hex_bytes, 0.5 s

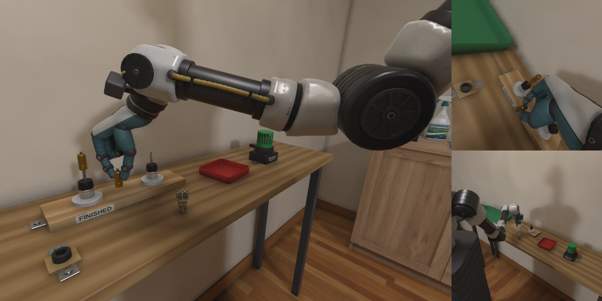R -207 173 402, -1 100 0, -97 -1 24, 4, tips 16 32 124, 17 57 125, 7 45 63, -10 42 56, -22 42 51. Base. Camera 1068, 1 28 96, 100 -4 0

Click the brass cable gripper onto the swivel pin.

36C85A5E380280783EFFF800800800800800800800800800800800800800800800800800800
